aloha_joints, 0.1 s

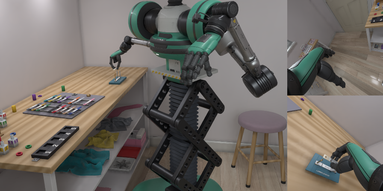R joints -49 19 90 75 76 -60 -38, -114 -755 106, 2 -3 -100, 58 -81 4, 9, tips 15 34 124, 25 57 126, 6 58 125, -10 43 56, -22 42 51. L joints -4 44 50 138 65 -109 9, 321 404 333, 0 0 -100, -100 0 0, 96, tips 15 12 123, 21 -106 124, 4 -106 125, -13 -107 122, -28 -104 102. Torso joints 299. Base. Camera 1012 1027 576, -58 -75 -31, -79 62 -4
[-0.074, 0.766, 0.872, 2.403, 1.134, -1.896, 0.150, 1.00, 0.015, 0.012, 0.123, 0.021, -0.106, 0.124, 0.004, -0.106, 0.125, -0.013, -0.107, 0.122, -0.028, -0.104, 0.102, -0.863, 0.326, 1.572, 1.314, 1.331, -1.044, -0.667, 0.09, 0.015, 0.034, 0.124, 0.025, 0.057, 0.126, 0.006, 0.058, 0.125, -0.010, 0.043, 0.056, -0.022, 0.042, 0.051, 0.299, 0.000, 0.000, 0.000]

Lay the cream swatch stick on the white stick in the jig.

[-0.074, 0.766, 0.872, 2.403, 1.134, -1.896, 0.150, 1.00, 0.015, 0.012, 0.123, 0.021, -0.106, 0.124, 0.004, -0.106, 0.125, -0.013, -0.107, 0.122, -0.028, -0.104, 0.102, -0.861, 0.329, 1.572, 1.303, 1.340, -1.048, -0.690, 0.00, 0.018, 0.052, 0.118, 0.022, 0.047, 0.122, 0.005, 0.050, 0.121, -0.010, 0.043, 0.056, -0.021, 0.042, 0.051, 0.299, 0.000, 0.000, 0.000]
